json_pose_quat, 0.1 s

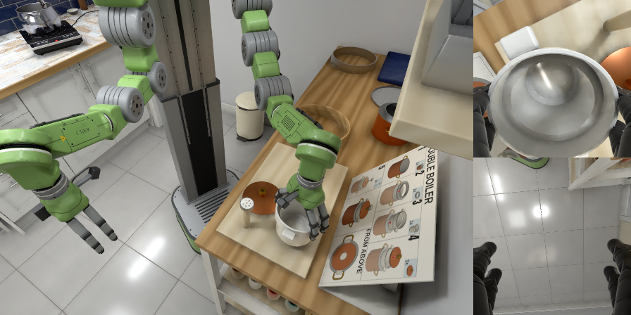R 424 -489 1051, 0 0 -100, 91 42 0, 126, tips 18 -74 147, 18 74 147, -18 74 147, -18 -74 147. L 639 2 981, 0 0 -100, -100 -6 0, 122, tips 19 70 146, 18 -68 147, -18 -68 147, -18 69 146. Base. Camera 886 -334 1614, -60 34 -72, 52 86 -2
{"right": {"position": [0.424, -0.489, 1.051], "rotation": [0.000, 0.540, 0.842, 0.000], "gripper": 0.126, "thumb": [0.018, -0.074, 0.147], "index": [0.018, 0.074, 0.147], "middle": [-0.018, 0.074, 0.147], "ring": [-0.018, -0.074, 0.147]}, "left": {"position": [0.639, 0.002, 0.981], "rotation": [0.001, -0.727, 0.687, 0.002], "gripper": 0.122, "thumb": [0.019, 0.070, 0.146], "index": [0.018, -0.068, 0.147], "middle": [-0.018, -0.068, 0.147], "ring": [-0.018, 0.069, 0.146]}, "base": [0.000, 0.000, 0.000]}

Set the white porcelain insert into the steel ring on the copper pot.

{"right": {"position": [0.423, -0.489, 1.051], "rotation": [0.001, 0.540, 0.842, -0.001]}, "left": {"position": [0.639, 0.003, 1.008], "rotation": [0.000, -0.727, 0.686, 0.002], "gripper": 0.107, "thumb": [0.018, 0.039, 0.150], "index": [0.018, -0.017, 0.149], "middle": [-0.018, -0.016, 0.149], "ring": [-0.018, 0.017, 0.149]}}
